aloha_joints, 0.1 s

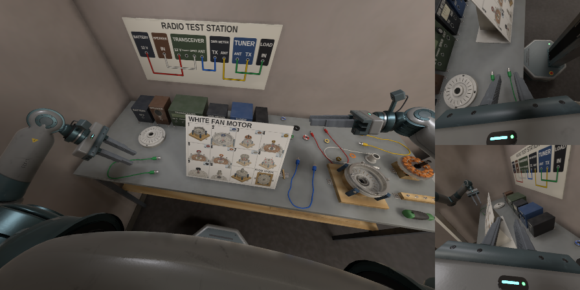R joints 41 69 -42 99 -37 59 -52, 576 -288 273, 18 94 -29, 87 -29 -40, 37. L joints -15 56 27 122 -85 97 -55, 381 419 142, 10 -53 -84, -98 -21 1, 37. Torso joints 747. Base. Camera 126 11 663, 58 9 -81, 15 -99 0
[-0.256, 0.984, 0.471, 2.126, -1.483, 1.699, -0.969, 0.29, 0.707, 1.197, -0.740, 1.720, -0.649, 1.027, -0.906, 0.29, 0.747, 0.000, 0.000, 0.000]

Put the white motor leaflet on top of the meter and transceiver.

[-0.315, 0.930, 0.453, 2.097, -1.586, 1.665, -1.067, 0.29, 0.575, 1.152, -0.742, 1.704, -0.568, 1.124, -1.062, 0.29, 0.747, 0.000, 0.000, 0.000]
